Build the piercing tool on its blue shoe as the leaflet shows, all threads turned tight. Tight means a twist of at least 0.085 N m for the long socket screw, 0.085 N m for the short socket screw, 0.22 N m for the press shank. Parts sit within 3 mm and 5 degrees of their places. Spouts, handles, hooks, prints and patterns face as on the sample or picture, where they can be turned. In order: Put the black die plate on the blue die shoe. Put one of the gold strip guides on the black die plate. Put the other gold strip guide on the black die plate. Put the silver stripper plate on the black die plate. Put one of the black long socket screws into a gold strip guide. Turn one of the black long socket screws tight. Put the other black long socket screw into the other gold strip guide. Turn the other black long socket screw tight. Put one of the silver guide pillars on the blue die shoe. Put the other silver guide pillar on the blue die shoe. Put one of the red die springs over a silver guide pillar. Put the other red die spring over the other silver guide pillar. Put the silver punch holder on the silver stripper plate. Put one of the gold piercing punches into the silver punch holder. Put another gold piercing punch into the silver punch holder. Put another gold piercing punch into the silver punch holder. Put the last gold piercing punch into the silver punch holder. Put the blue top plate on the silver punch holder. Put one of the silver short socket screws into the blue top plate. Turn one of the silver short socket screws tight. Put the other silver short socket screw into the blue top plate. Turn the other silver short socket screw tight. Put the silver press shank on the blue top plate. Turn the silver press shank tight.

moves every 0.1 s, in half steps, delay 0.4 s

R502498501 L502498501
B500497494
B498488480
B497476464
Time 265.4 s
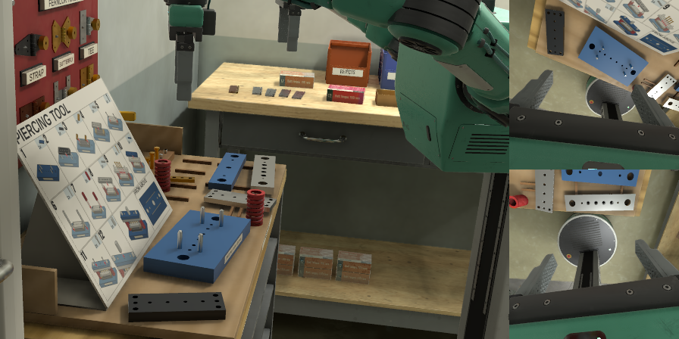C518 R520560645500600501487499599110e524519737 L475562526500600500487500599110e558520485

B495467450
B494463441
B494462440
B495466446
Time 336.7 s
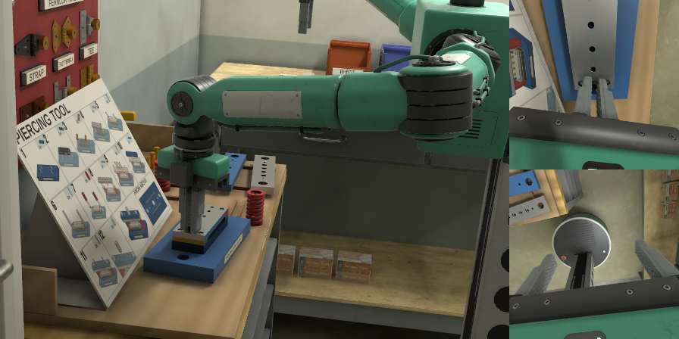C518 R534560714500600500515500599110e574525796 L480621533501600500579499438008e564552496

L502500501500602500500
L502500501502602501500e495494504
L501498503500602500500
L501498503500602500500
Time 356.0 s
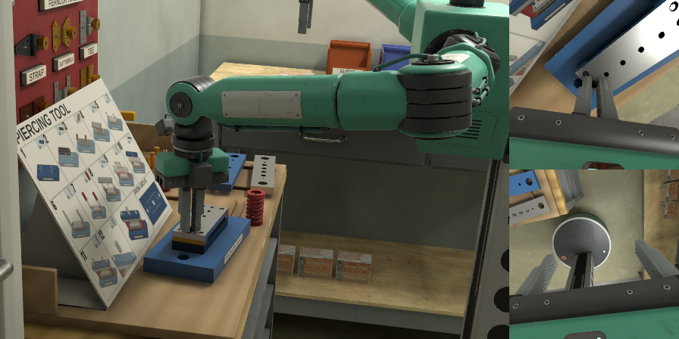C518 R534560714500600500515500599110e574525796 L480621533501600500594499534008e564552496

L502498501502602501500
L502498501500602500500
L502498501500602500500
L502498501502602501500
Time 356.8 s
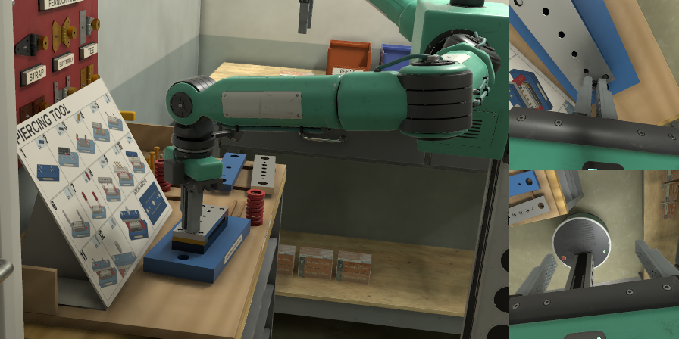C518 R534560714500600500515500599110e574525796 L480622533501600500540500409007e564552496

L503498502502602501500
L503498502502602501500
L503498502502602501500
L503498502500598500500e496494502
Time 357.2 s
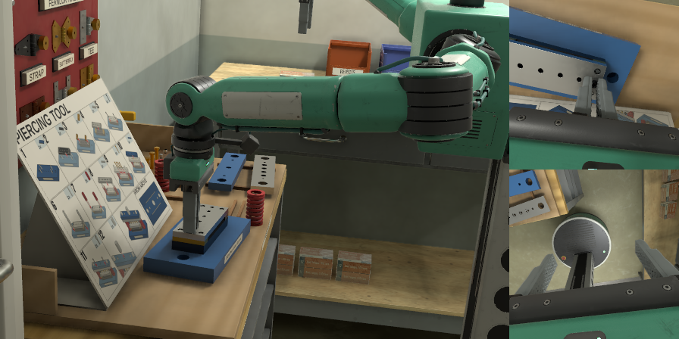C518 R534560714500600500515500599110e574525796 L480622533501600501465501406007e564552496

L503496502500466500500
L503496502500424500500
hold
hold
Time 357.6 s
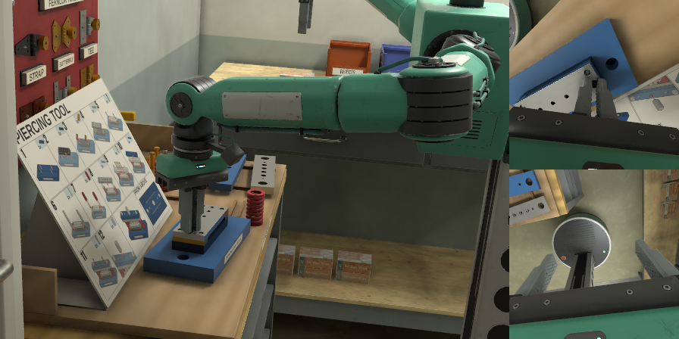C518 R534560714500600500515500599110e574525796 L480622533501600501410501457007e564552496

hold
L503496502500510500500
L503496502500526500500
L503496502500560500500
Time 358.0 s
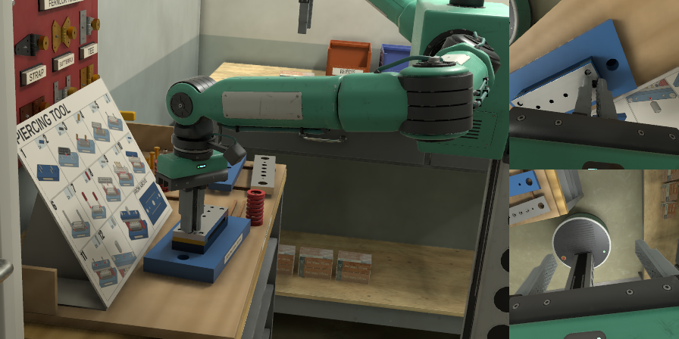C518 R534560714500600500515500599110e574525796 L480622533501600501422501437007e565552496

L503496502500592500500
L503496502502606501500
L503496502502610501500
L503498502500612500500
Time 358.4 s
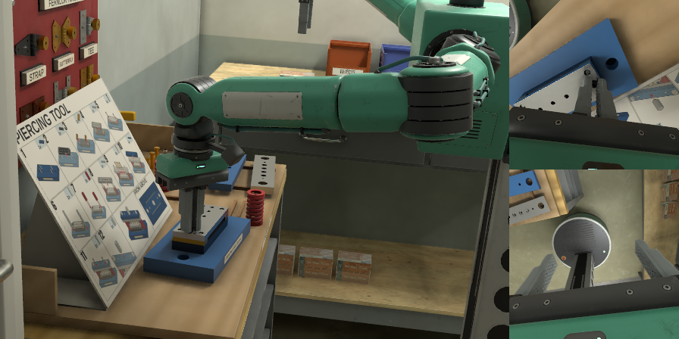C518 R534560714500600500515500599110e574525796 L480622533501600501414501449007e565552496

L503498502500612500500e492494504
L503498502500610500500
L503498499500610500500
L503498499502608501500
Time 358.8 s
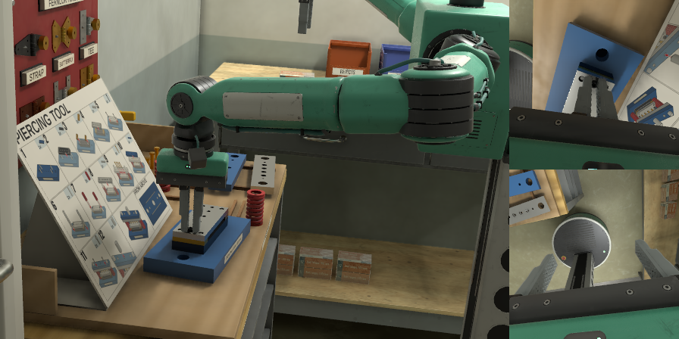C518 R534560714500600500515500599110e574525796 L480622533500600501403500525008e565553496

L502498501502602501510
L502498501500572500507
L502498501500538500500
L502496501500522500500
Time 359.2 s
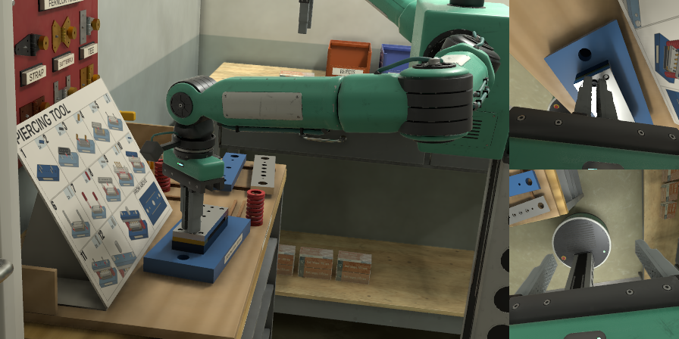C518 R534560714500600500515500599110e574525796 L480622533501600501453499589008e565553496

L502496501500514500500
hold
L503498502499502502500
hold
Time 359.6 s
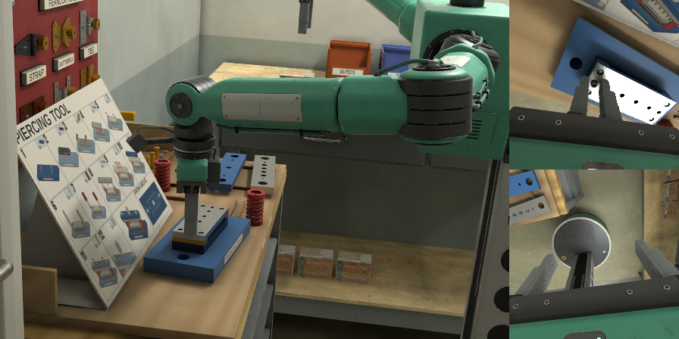C518 R534560714500600500515500599110e574525796 L480622533501600501498499600015e564553496

L502496501
L502496501
hold
L502492501
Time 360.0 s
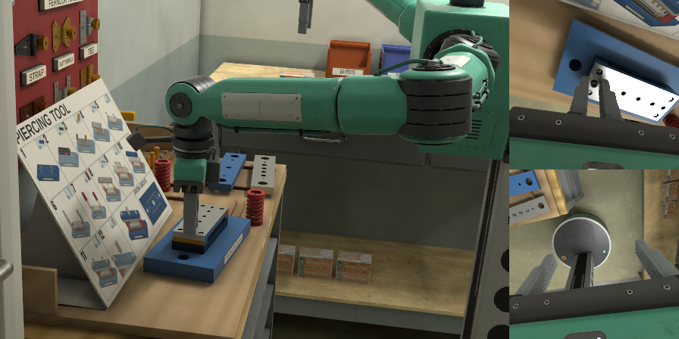C518 R534560714500600500515500599110e574525796 L480622533501600501503499600015e565554496

L502482501
L500474507502492501500e495488504
L492468519501480503500
L485466536499470504503
L483468556499466504500
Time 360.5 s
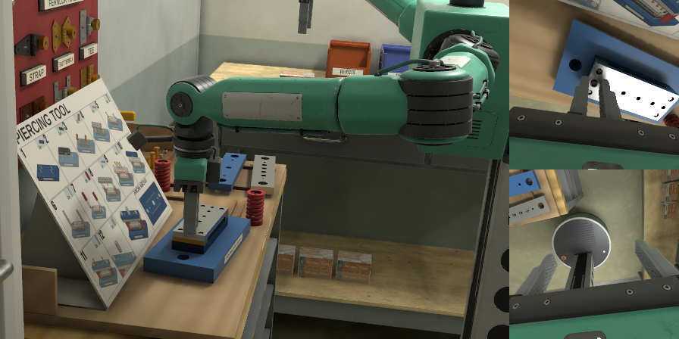C518 R534560714500600500515500599110e574525796 L480621533501600501503499600015e565553496

L482470573498466503500
L484472584498466503500
L486472592499466504503
L486474595499466504500e441468537
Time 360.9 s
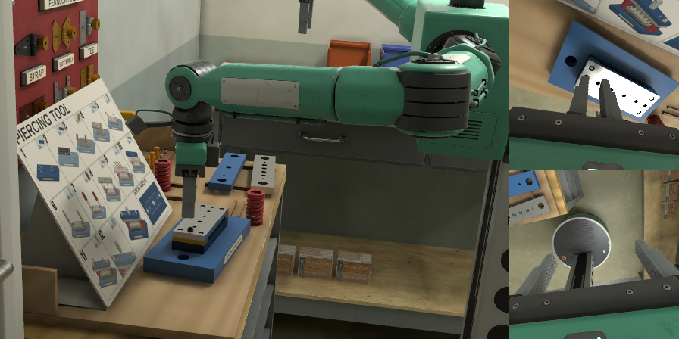C518 R534560714500600500515500599110e574525796 L478614538498600501486499599018e561550498

L485478596498466503500
L483480600498464503500
L480486600498464503503
L474492599499466504500
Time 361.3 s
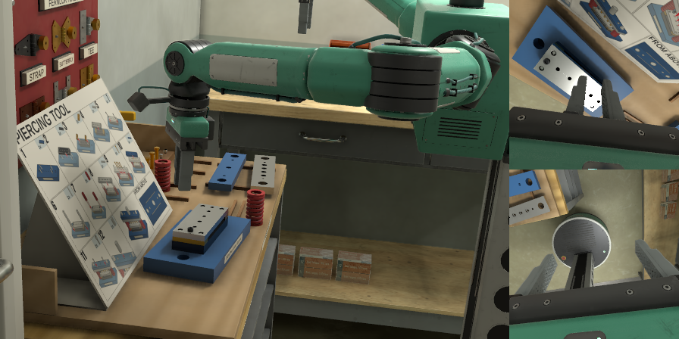C518 R534560714500600500515500599110e574525796 L473609557496600499461500592021e549544504

L469502592498466503500e429476573
L464512589498466503500e428480581
L457522582497466505500
L450534570497466505500
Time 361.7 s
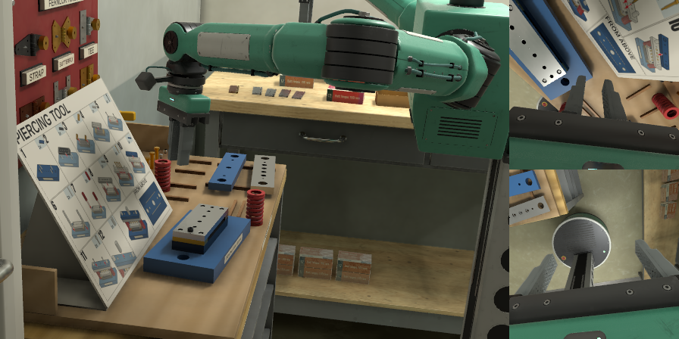C518 R534560714500600500515500599110e574525796 L469605579494600495438500578024e534539516

L451544554498466503500
L454550536498466503500
L467546521498474503500
L484534506499484502500
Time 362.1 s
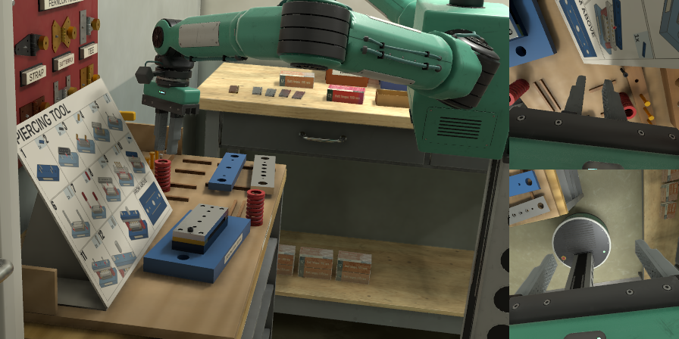C518 R534560715500600500515500599110e574525796 L459609598494599491419500559024e519537534

L496520499500492500500
L501506498
L503500499
hold
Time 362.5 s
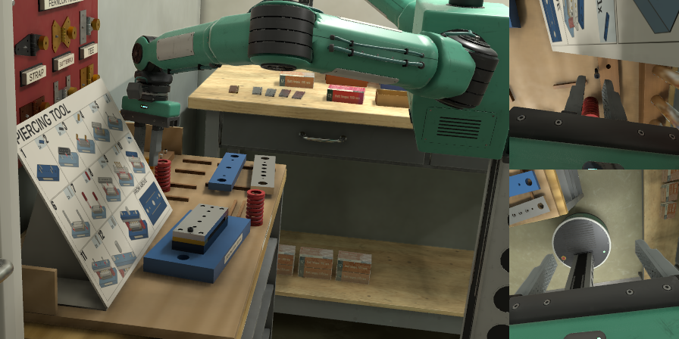C518 R534560715500600500515500599110e574525796 L450620605495599487408500540024e512541544

hold
hold
hold
L502500497
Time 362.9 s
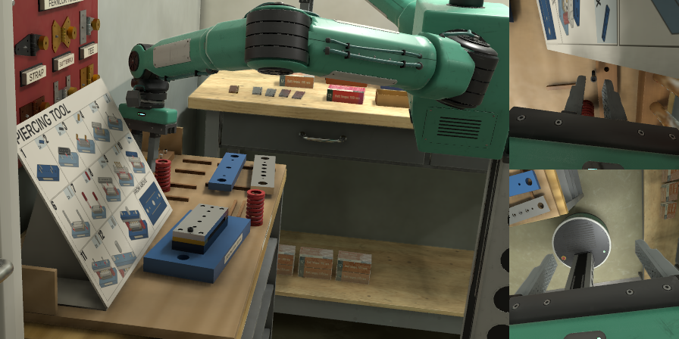C518 R534560715500600500515500599110e574525796 L450622605495599487407501538024e512542545

hold
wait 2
L501504498
L501510498
L503518499
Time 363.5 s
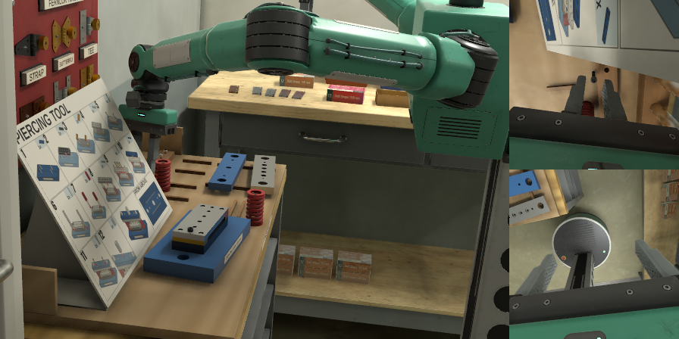C518 R534560715500600500515500599110e574525796 L450622605495599487407501538024e512542544

L503522499
L503518499
L503512499
L503506499
hold
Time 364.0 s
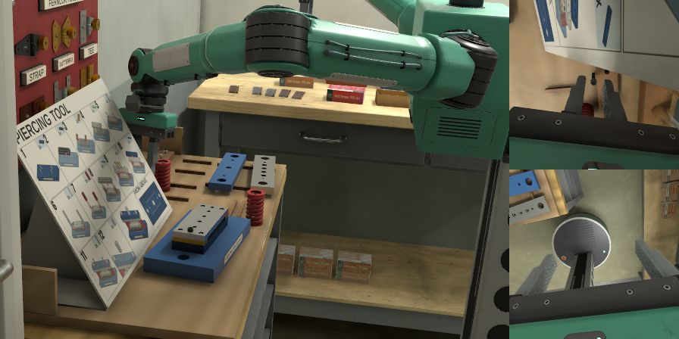C518 R534560715500600500515500599110e574525796 L450625605495599487407500538024e511544545

hold
L502498501499498502476
Le497494508
hold
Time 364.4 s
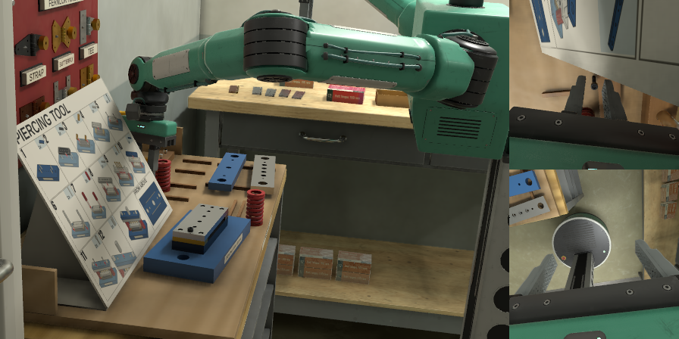C518 R534560715500600500515500599110e574525796 L450628605495599487407501538024e511545545

hold
hold
hold
L503492499
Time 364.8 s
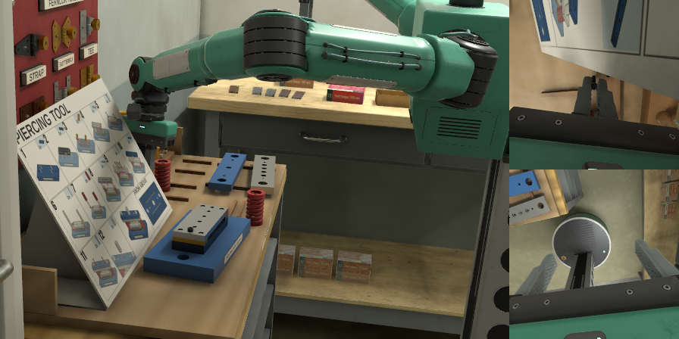C518 R534560715500600500515500599110e574525796 L450628605495599487407500537008e511544545

L503484499
L501474498
L504464498
L517454497500490500500
L533446494500478500500
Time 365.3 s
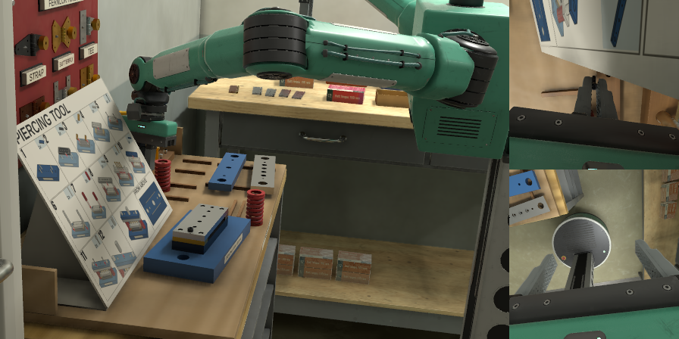C518 R534560715500600500515500599110e574525796 L450627605495599487407500537008e511543545

L549442478500470500500
L560442461500468500500
L563448446501466498500e544476443
L560458432501466498500e549484439
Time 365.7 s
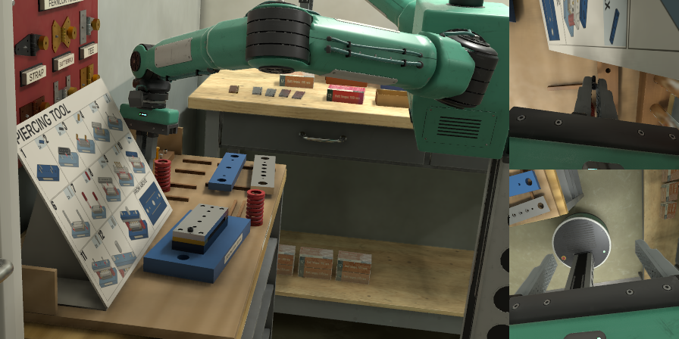C518 R534560715500600500515500599110e574525796 L452619604496599487405500532008e514539542

L556468424498468499500e552494438
L552476419498468499500e558498436
L551486418500466500500
L552494417500466500500
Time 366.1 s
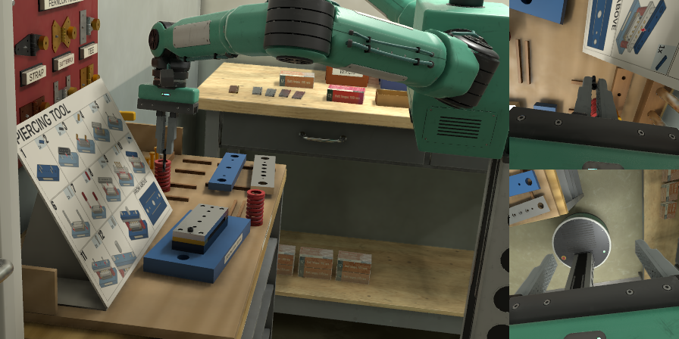C518 R534560715500600500515500599110e574525796 L465607595499599486400500508008e524534529

L550502423498468499500
L550510430498468499500
L545518444498468499500
L535524459500472500500
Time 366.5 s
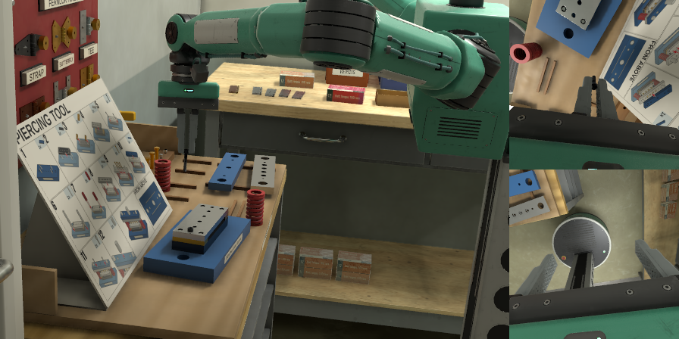C518 R534560715500600500515500599110e574525796 L476603578502599487402500482008e538536514

L522524479500482500500
L510522492500490500500
L503512499
hold
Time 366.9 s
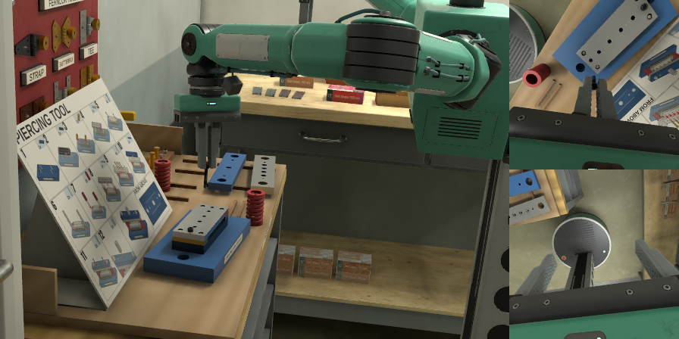C518 R534560714500600500515500599110e574525796 L486606563506599487409500459008e549541505

hold
hold
hold
hold
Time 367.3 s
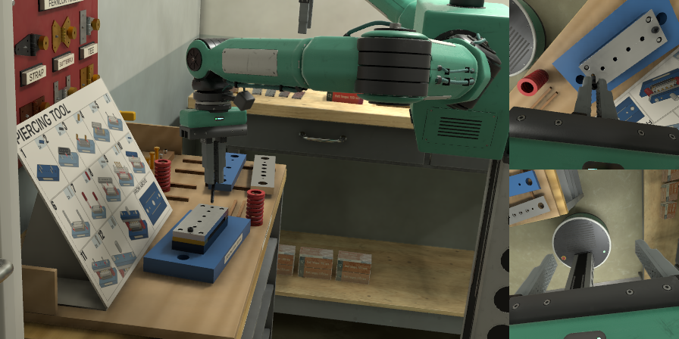C518 R534560714500600500515500599110e574525796 L488610561507599488412500453008e550543504

L501498503
hold
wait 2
L504500501
L503504502501500498500
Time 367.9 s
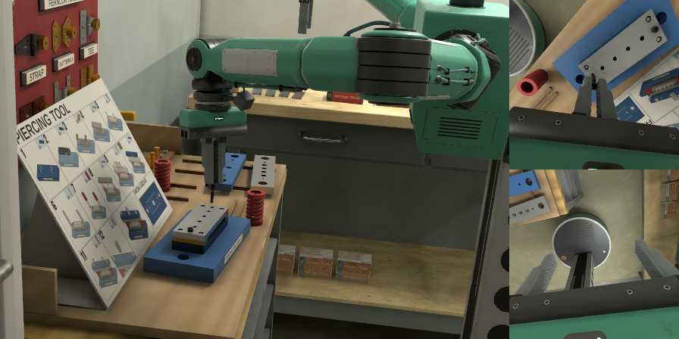C518 R534560714500600500515500599110e574525796 L488610561507599488412500453008e550543504

L502506501
L502508501501500498500
L502508501
L502508501
L502508501
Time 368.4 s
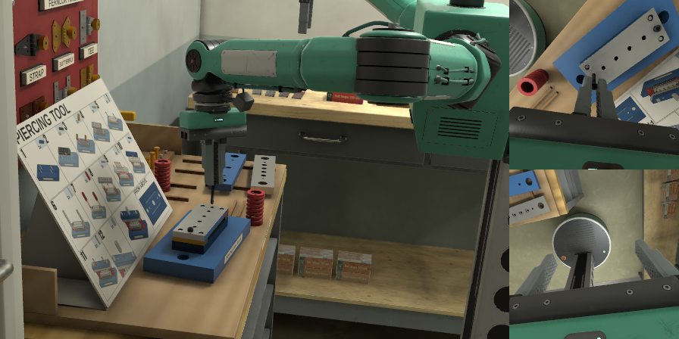C518 R534560714500600500515500599110e574525796 L488611562508599488412501453008e550543504

L503508499
L503508499
L502510501e495494504
L502508501
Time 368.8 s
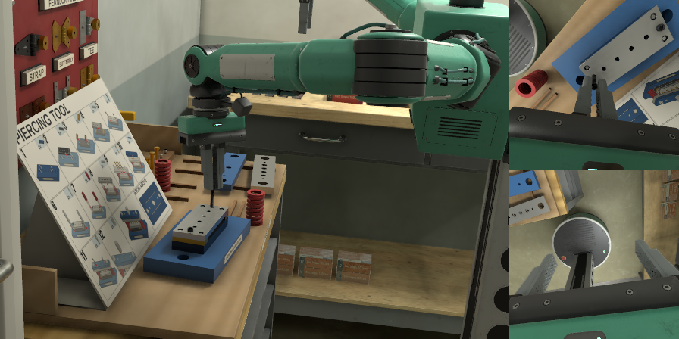C518 R534560714500600500515500599110e574525796 L488614562508599488412502453008e549544504

L502506501
L503508502
L502510501
L502510501
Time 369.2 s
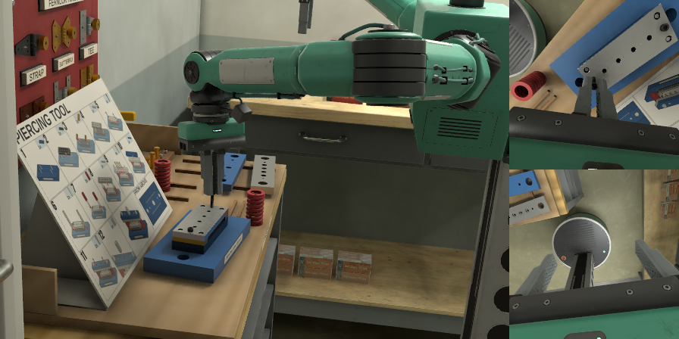C518 R534560714500600500515500599110e574525796 L488616562508599488412502453008e549543504

L502508501
L502506501
L502508501
L502508501
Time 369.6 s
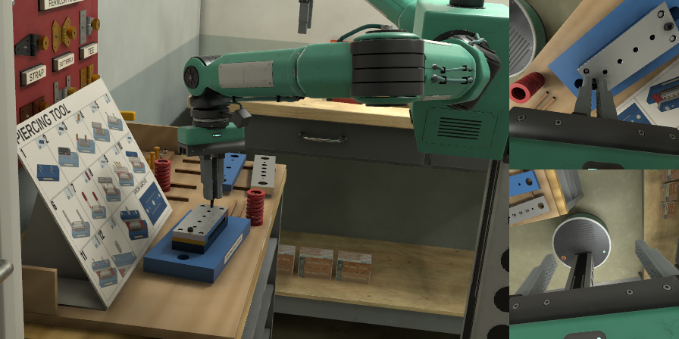C518 R534560714500600500515500599110e574525796 L488619562508599488412502453008e549544505

L503506499
L502498501
hold
L502494501
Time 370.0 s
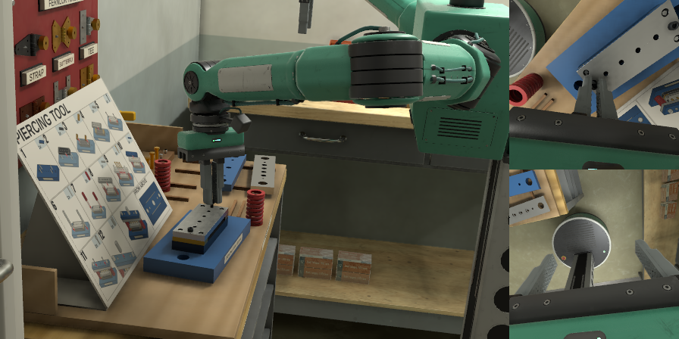C518 R534560714500600500515500599110e574525796 L488621562508599488412502453009e548544505

hold
hold
hold
L503498499500500500510
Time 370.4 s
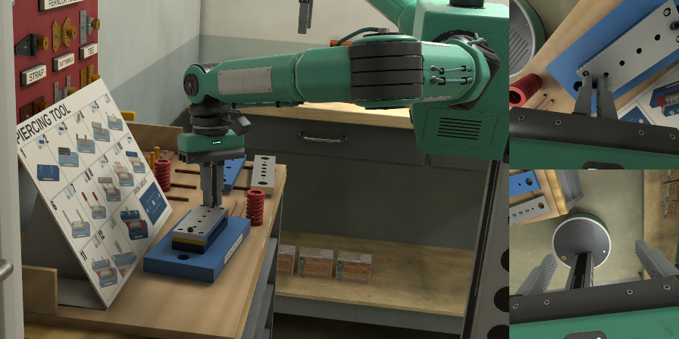C518 R534560714500600500515500599110e574525796 L488621562508599489412502453008e548545505

L503498499500500500508
hold
L502500501503500502500
L502500501510500507500
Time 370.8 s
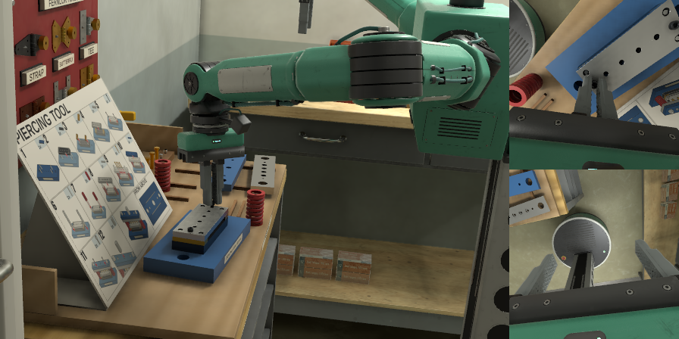C518 R534560714500600500515500599110e574525796 L488621562508599488412502453018e548545505

L502500501513500509500
L503502502515500510500
L503502502512500508500
L502500501
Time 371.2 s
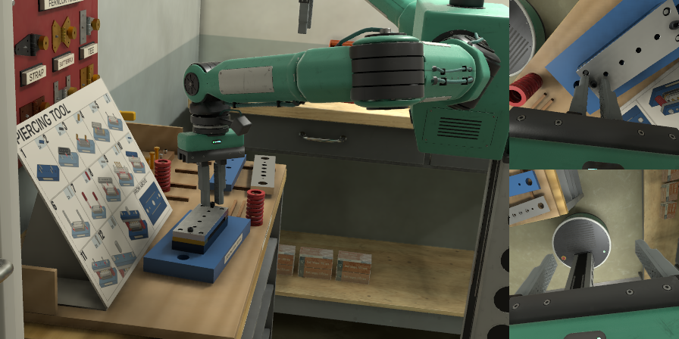C518 R534560715500600500515500599110e574525796 L488621562506599492412501453016e550546503

hold
hold
L502498501500500500484
L502498501500508500500
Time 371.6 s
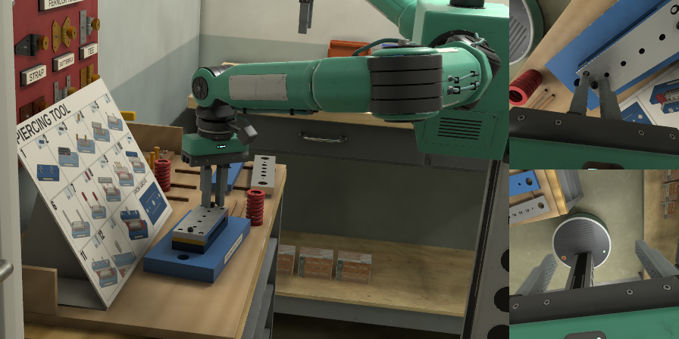C518 R534560714500600500515500599110e574525796 L488621562501600500412500453016e555548501

L502498501500522500500
L502498501500540500500
L502498501500558500500
L502498501500574500500
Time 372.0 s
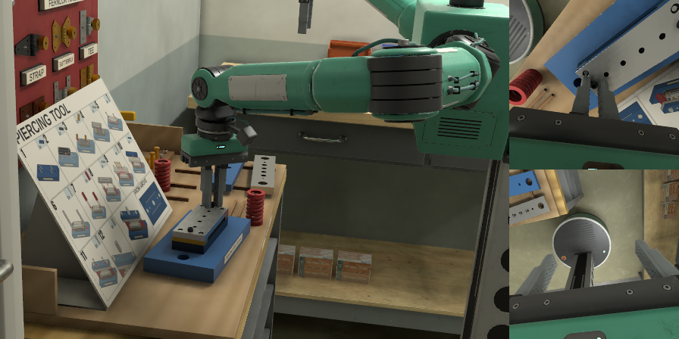C518 R534560714500600500515500599110e574525796 L487622562501600500410500455008e555548501

L502500501502588501500e500496500
L502498501502592501500
L502498501500592500500
L502498501500592500500
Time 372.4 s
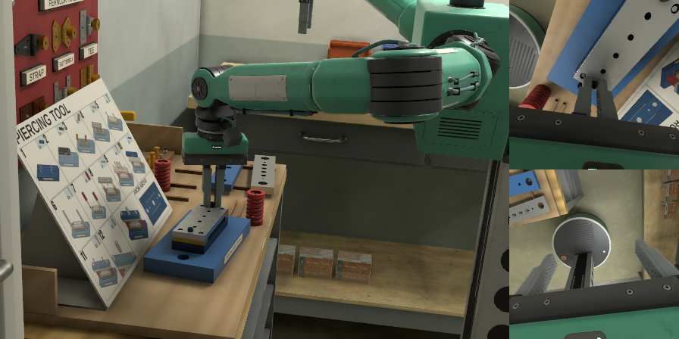C518 R534560714500600500515500599110e574525796 L487622562501600499400501497008e555549501

L502498501500594500500e496496502
L502498501500594500500
L502498501500592500500
L502498501500594500500
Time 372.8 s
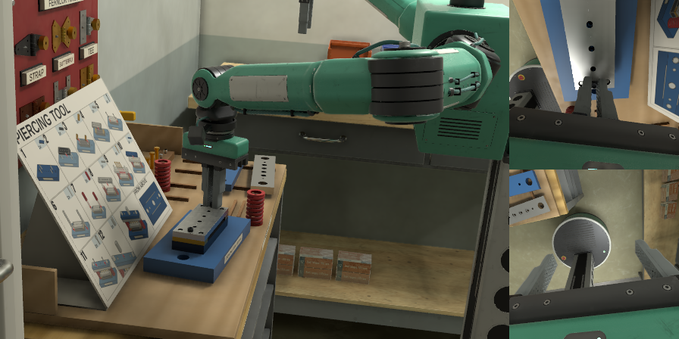C518 R534560714500600500515500599110e574525796 L488622562500600500422500563008e555549500

L502498501501592498500e496494502
L502498501501576498500
L502498501500556500510
L502498501500526500506
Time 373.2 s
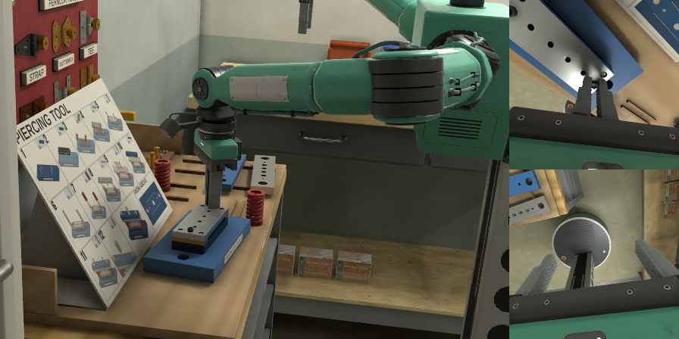C518 R534560714500600500515500599110e574525796 L488622562500600500483500599008e555549500

L502498501500498500500
L502500501500482500500
L503498502500472500500
L503498502500458500500
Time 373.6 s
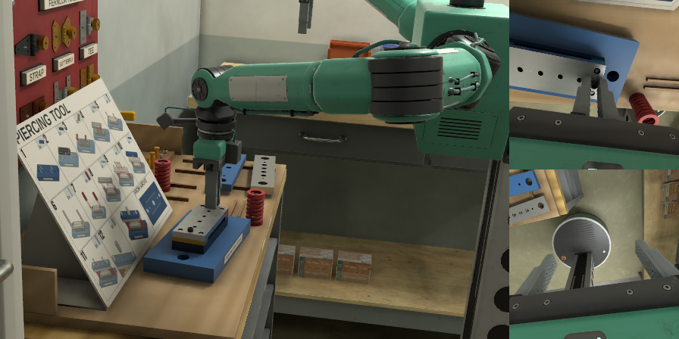C518 R534560714500600500515500599110e574525796 L487622562501600500524500597014e555548501

L503498499500442500500
L503498499499422502500e495498504
L502498501499406502500
L502496501500400500500
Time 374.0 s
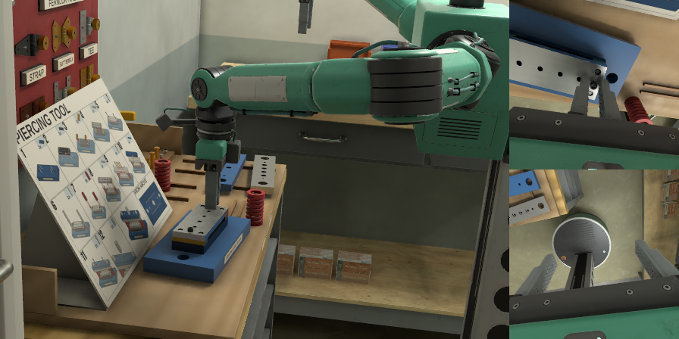C518 R534560714500600500515500599110e574525796 L488622562501600500503500600014e555549501

L503498499500400500500e495494504
L502498501500400500500
L502498501500400500500
L502498501499400502500
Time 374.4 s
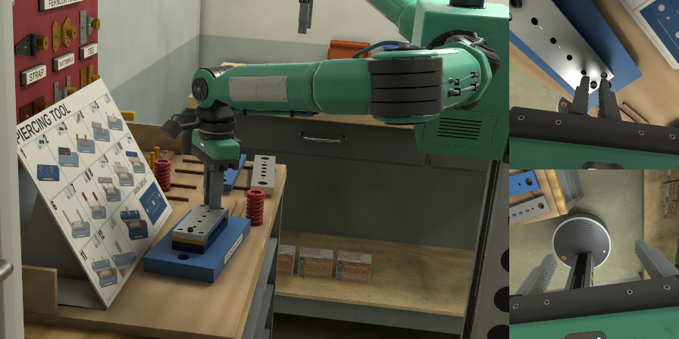C518 R534560714500600500515500599110e574525796 L488622562501600500440500580014e555549500

L502498501499400502500e496496502
L503498499500398500500
L503496499500398500500
L502498501500400500500e496498502
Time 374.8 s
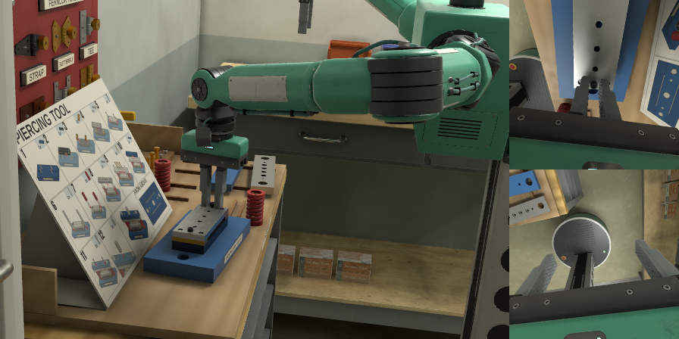C518 R534560714500600500515500599110e574525796 L487622562500600500401500516014e555549501

L503498502500400500500
L502498501498400499500
L502498501497400501500e492494504
L502498501499400502500
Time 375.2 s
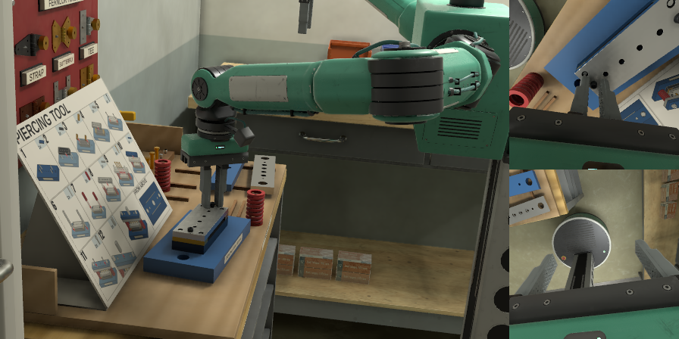C518 R534560714500600500515500599110e574525796 L487622562501600500418501442014e555548501

L503496502500400500500
L503498499500400500500e495496504
L503498499499400502500
L502496501499400502500
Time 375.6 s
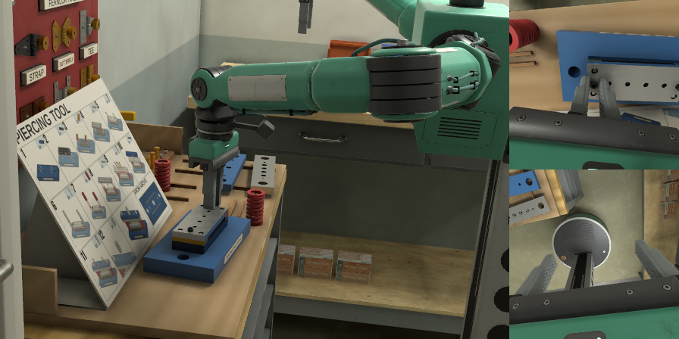C518 R534560714500600500515500599110e574525796 L487622562501600500481500402014e555548501

L503498502500400500500
L502498501500398500500e496496502
L502498501500398500500
L502498501500400500500
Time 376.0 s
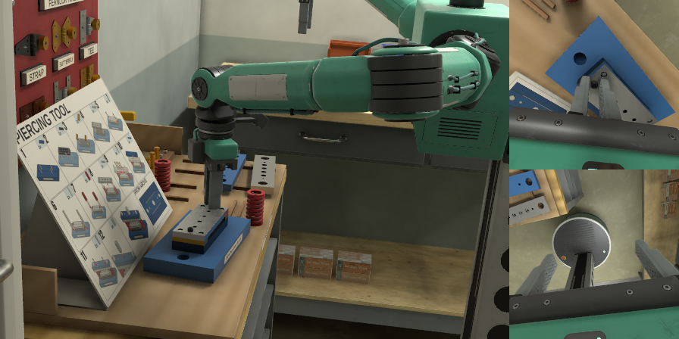C518 R534560714500600500515500599110e574525796 L488622562501600500555500416014e555548501

L503500499498404499500e496494502
L503498499498418499500
L502496501500440500500
L502498501500468500500
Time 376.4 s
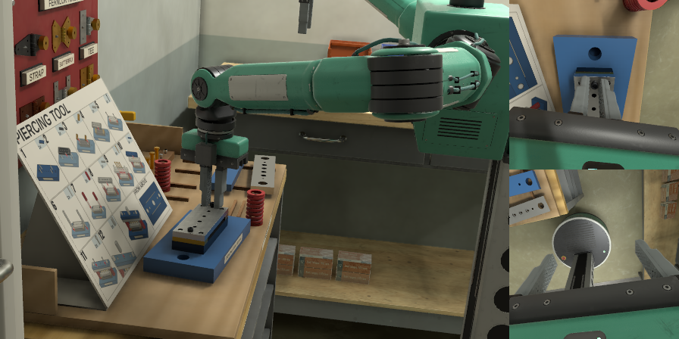C518 R534560714500600500515500599110e574525796 L488622562501600500598499478014e555548501

L502498501500490500500
hold
hold
L502498501499510502486
